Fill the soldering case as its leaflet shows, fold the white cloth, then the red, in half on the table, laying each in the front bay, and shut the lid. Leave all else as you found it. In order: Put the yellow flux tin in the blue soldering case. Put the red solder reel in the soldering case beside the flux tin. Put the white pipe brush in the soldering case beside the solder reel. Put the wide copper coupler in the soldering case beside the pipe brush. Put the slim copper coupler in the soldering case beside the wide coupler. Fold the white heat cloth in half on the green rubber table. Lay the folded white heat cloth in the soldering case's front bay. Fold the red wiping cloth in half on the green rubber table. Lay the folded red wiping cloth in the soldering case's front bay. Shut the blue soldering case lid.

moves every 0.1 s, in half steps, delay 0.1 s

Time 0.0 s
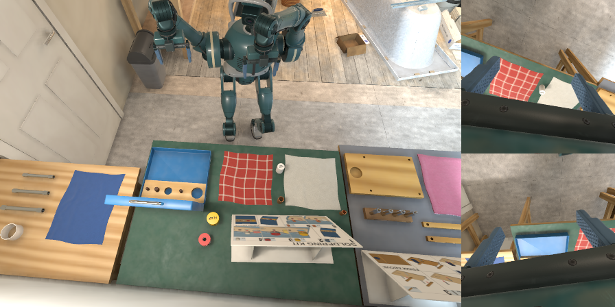C563 R438678447500600499600500508110e419659511 L526681427501600500600499509110e568655483

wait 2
R494500502499504498500
R486502504497510499500
R478502507496518498500
R471504511494524494500
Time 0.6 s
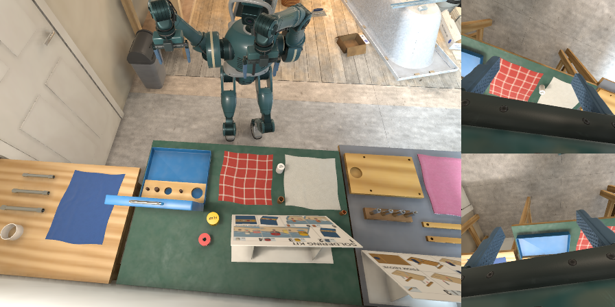C563 R436679448500600498600500503110e417661513 L526681427501600500600499509110e568655483

R464506514493528493500
R455508514494534490500
R450512515493540488500e477526536
R447520517493544488500
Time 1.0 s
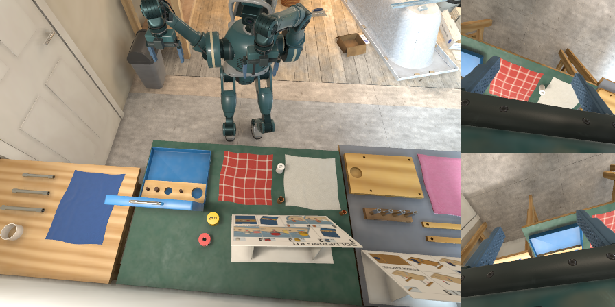C563 R427680451506599492597492479110e412666519 L526681427501600500600499509110e568655483

R445524518493548485500
R446530515495550482500
R447538514496550479500
R451544509498552478500
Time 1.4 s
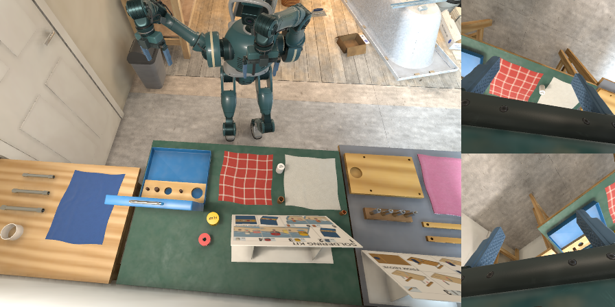C563 R415686455515598483581479446110e405677527 L526681427501600500600499509110e568655483

R458548505500552474500e467564519
R464554499502550473500e467570511
R473558491505548473500e470570505
R484556482507546474500e473566495
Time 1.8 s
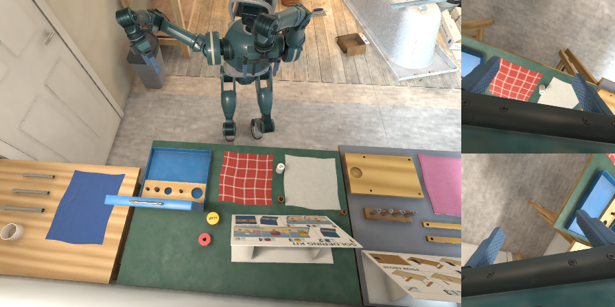C563 R406698455526593475549465420110e398692530 L526681427501600500600499509110e568655483

R494554475507542474500e476568489
R504554469509540473500e479564478
R514548463510538475500e483558473
R523542457512534478500e486552466
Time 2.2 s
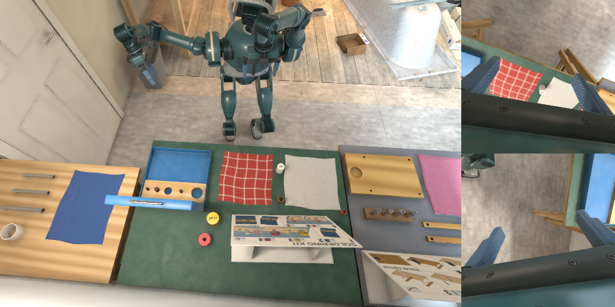C563 R405710449537588471513464408110e393705526 L526681427501600500600499509110e568655483

R532536456512528481500e489544460
R544538453514520484500e490540447
R558546454519506493500e493534433
R568550457522494501500e498520426
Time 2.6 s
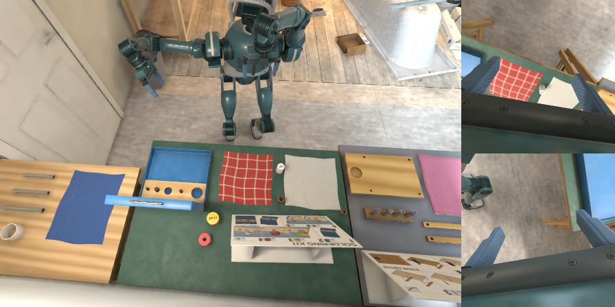C563 R414719439543586473491474404110e391714514 L526681427501600500600499509110e568654483

R570546465522488505500
R567538472520486509500
R561530476515488512500e510500434 Le500498500
R554522480511490514500e514492444
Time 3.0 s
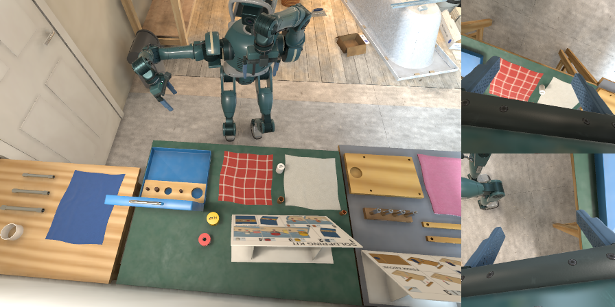C563 R429729432540591491500490401110e393716498 L526681427501600500600499509110e568655483

R546514487510492515500e515486453
R539514490509494514500e514484458
R531508492506494510500e512486466
R523506495504496510500e511490472
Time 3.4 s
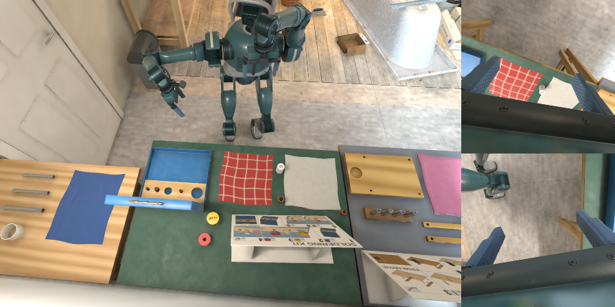C563 R439732428531595500507497400110e395713489 L526681427501600500600499509110e568654483

R516504495503498508500e507494481
R511502498503498505500e506492487
hold
R500500500
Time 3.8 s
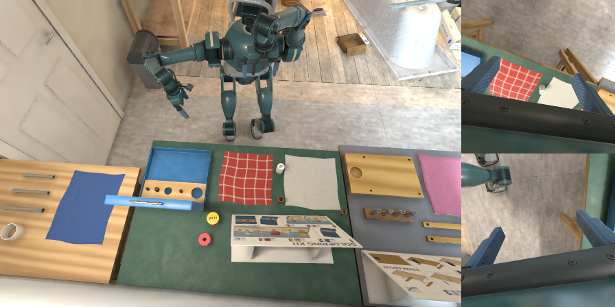C563 R442733428526597503509500400110e397712486 L526681427501600500600499509110e568655483

hold
hold
L520524494505474497500e521502489
L540546489510450494500e544506477
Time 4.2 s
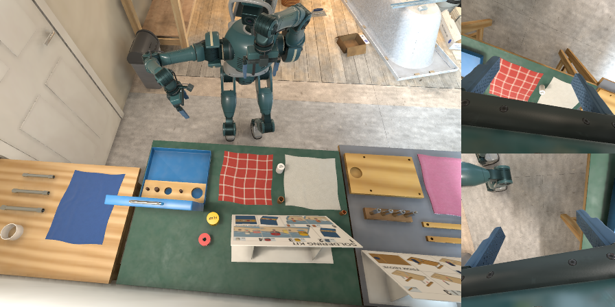C563 R442733428526597503509500400110e397712486 L527681427501600501599499511110e570655482

L548554486509444492500e551510475
L543552489506444491500e541506486
L541552493505442490500e537502491
L542554495502442489500e536502494
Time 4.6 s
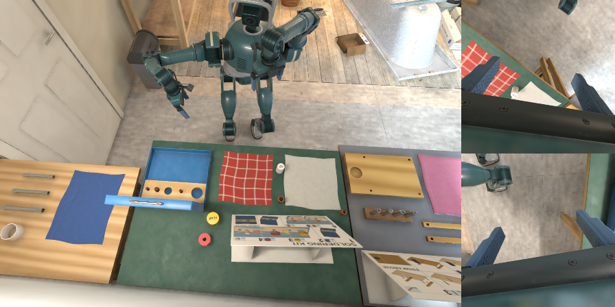C563 R442733428526597503509500400110e397712486 L537693425506599508585491552110e579656478

L543554497500442488500e538504497
L540552500497442488500e537502498
L539552501494442487500e538500500
L539550501491442489500e546504497
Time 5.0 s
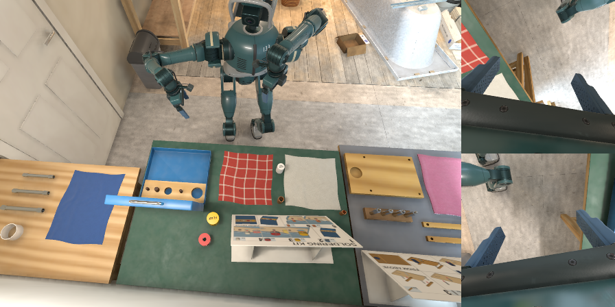C563 R442733428526597503509500400110e397712486 L546705425511599511553485583110e588656478

L534548502489442493500e548506501
L533544503487442494500e547506503
L531540504484444494500e546506506
L528538503482446497500e552512503
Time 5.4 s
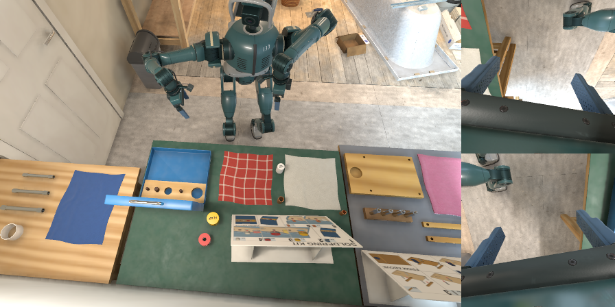C563 R442733428526597503509500400110e397712486 L554715425513599507511492599110e598658478

L527536505479444501500e549510510
L525532503478444502500e545506514
L523526502477446505500e541502517
L521524503479448508500e542504518
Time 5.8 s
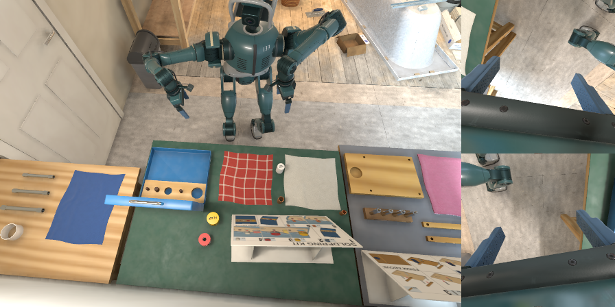C563 R442733428526597503509500400110e397712486 L560723426512599496470508595110e609659481

L521520503479448511500e545508519
L518516503475448513500e548514517
L518514503475446516500e545510523
L518514503476446518500e545514523
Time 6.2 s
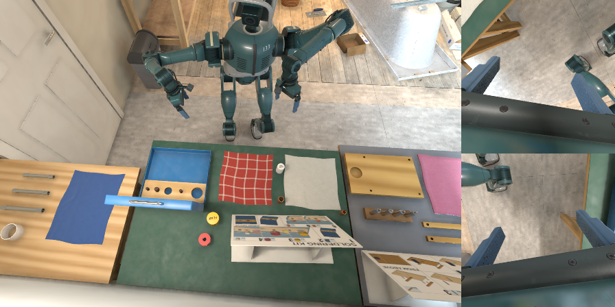C563 R442733428526597503509500400110e397712486 L564728427507598482435519574110e619661485

L517510504477450519500e548522519
L517506504476452522500e546522521
L517504504477452524500e545522523
L516502506477452527500e544522524
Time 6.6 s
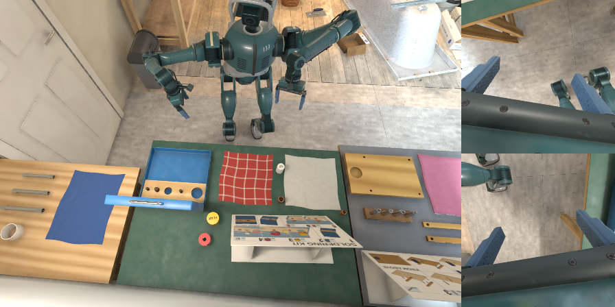C563 R442733428526597503509500400110e397712486 L568729428502594465410517540110e629666490

L516500506478454528500e545528523
L513498506480458529500e542528521
L509498504487474517500e525518513
L503500501494490506500
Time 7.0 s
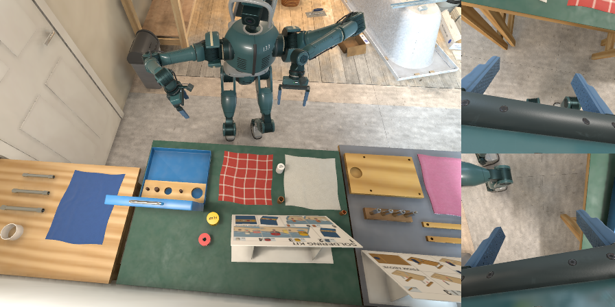C563 R442733428526597503509500400110e397712486 L571729429497587451400501507110e637671494

hold
hold
hold
B504498497
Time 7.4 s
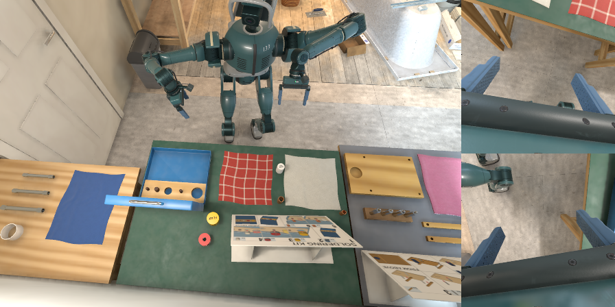C563 R442733428526597503509500400110e397712486 L571730429497586450400500505110e637671494

B512494491
B521489483
R498502497500500500500 B529484477
R499502498 B536480472
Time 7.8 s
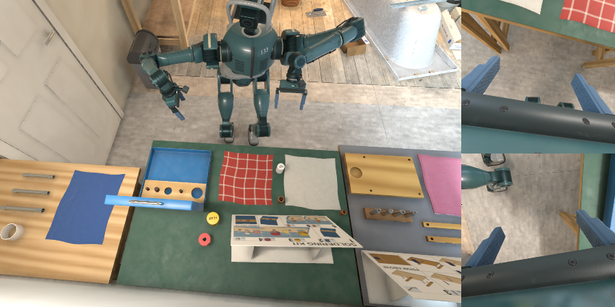C563 R433732423526597501504500400110e391712484 L562729418495586450400500510110e631671481

B543477467
B548474462
B552471458
B555468455
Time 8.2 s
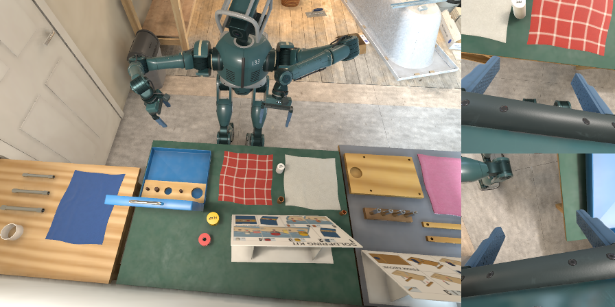C563 R412733413526597498493500400110e376712478 L539730393489586451402500521110e615671447

B558467453
B559467453
B559467453
B557467454
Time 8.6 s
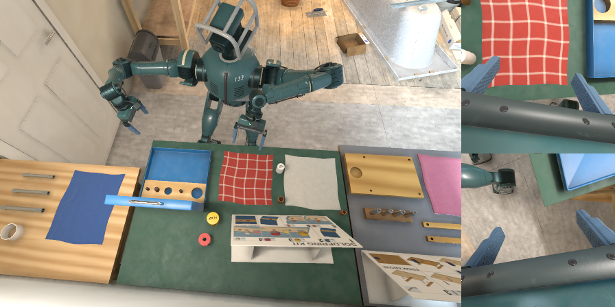C563 R382733403525597495478500402110e357712473 L506730366482586453406500535110e589671408

B554469456
B551471459
B546475463
B541478468
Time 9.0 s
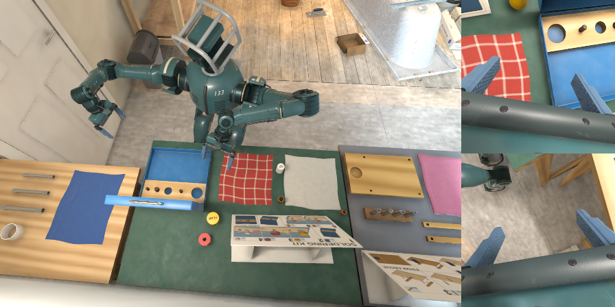C563 R356733399525597491466500406110e340712472 L473730346477587456412500547110e561671378

B534482473
B527485479
B518490485
B510495492
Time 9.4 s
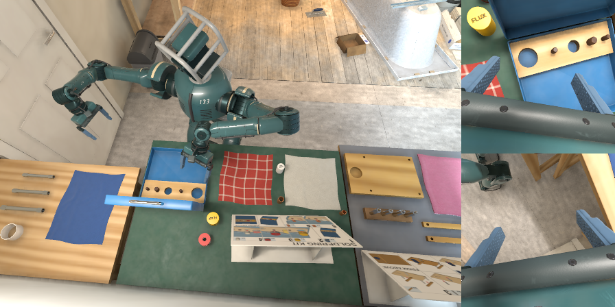C563 R341733398524597490460500408110e330712472 L455730337474587457415500552110e545671363

hold
hold
hold
hold
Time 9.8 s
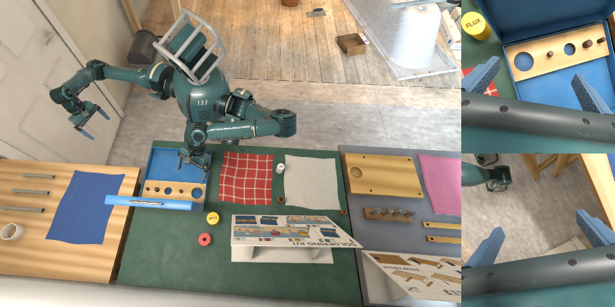C563 R341733398524597490460500409110e330712472 L454730337473586457415500553110e544671362

hold
L517504482493504507460
L534506464484508512460
L544508453480510517462e578574503
L544508451477510519500e583592507
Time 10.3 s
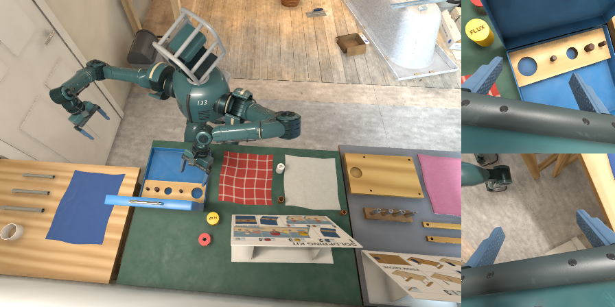C563 R341733398524597490460500409110e330712472 L459730332466581452418499557093e555681363

L547510451474510519500
L547510451474510519500
L549510450474510519500
L551510449475512520500
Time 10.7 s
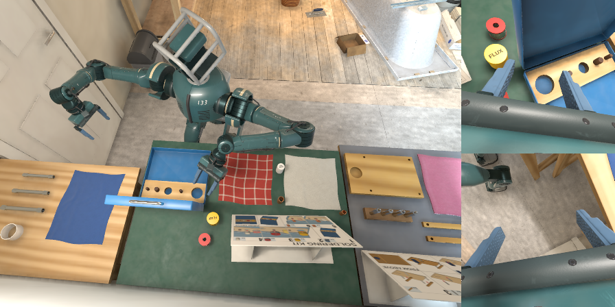C563 R341733398524597490459500409110e330712472 L469732321450565442423497564069e572703369

L550510452477512519500
L550510452476512518500
L550510452476512518500
L546508457476510518500
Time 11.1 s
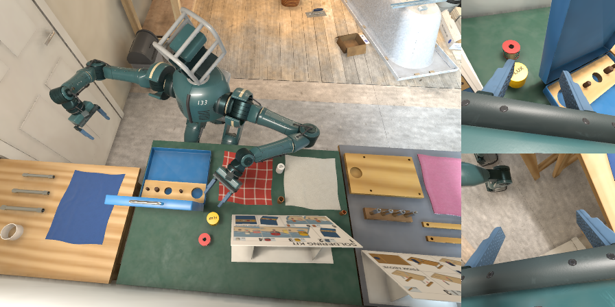C563 R341733398524597490459500409110e330712472 L479734310436545438430499571069e581721381

L530504472484506512500
hold
L500500500
hold
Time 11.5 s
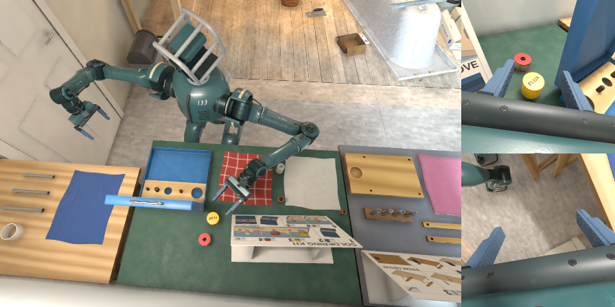C563 R341733398524597490459500409110e330712472 L484735305430534437433500574069e583725385

hold
hold
L495510496511500488500
L490520492521500477500
L489524490526500474500
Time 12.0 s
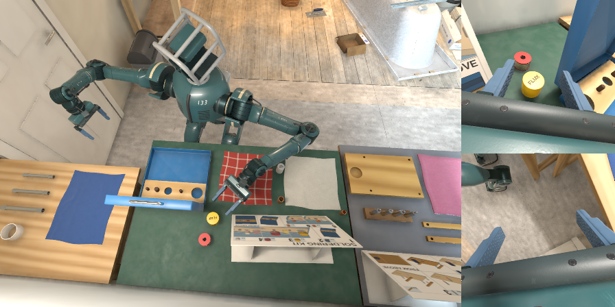C563 R341733398524597490459500409110e330712472 L484737305433542439433500574069e581721381

L490522492526500474500
L490522492525500472500
L490520492523500473500
L490520492523500473500
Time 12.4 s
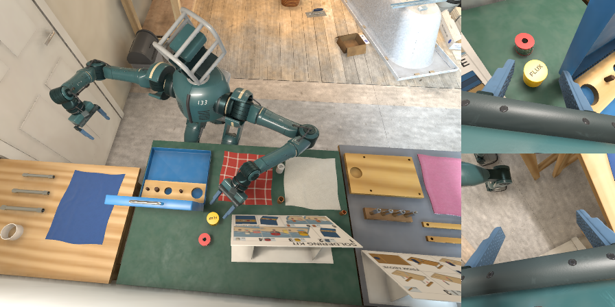C563 R341733398524597490459500409110e330712472 L482742303444565449433500574069e575710371

L491520494525498472500
L491520494526498474500
L492520495523500476500
L496512498514500484500
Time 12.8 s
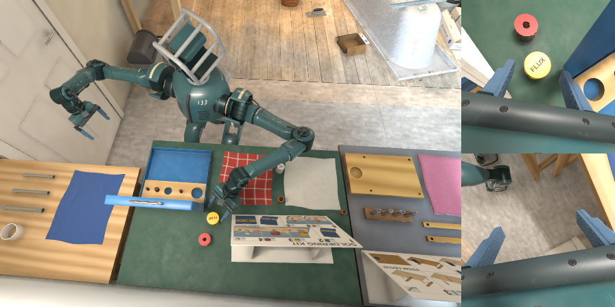C563 R341733398524597490459500409110e330712472 L480746301459583463432500573069e565700361

hold
hold
hold
hold
L485520488
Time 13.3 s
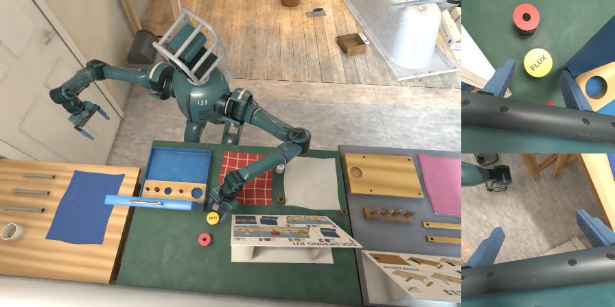C563 R341733398524597490460500409110e330712472 L480747301463587466432500573069e563699361

L474540478500502500497
L479542482
L490534492
L498530497
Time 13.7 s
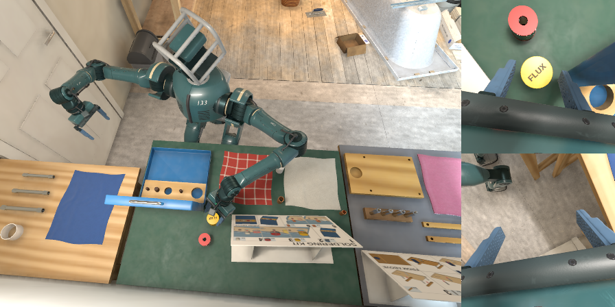C563 R341733398524597490459500409110e330712472 L476755298463587467433500574066e559699357

L500528500
L500516500
L500506500
hold
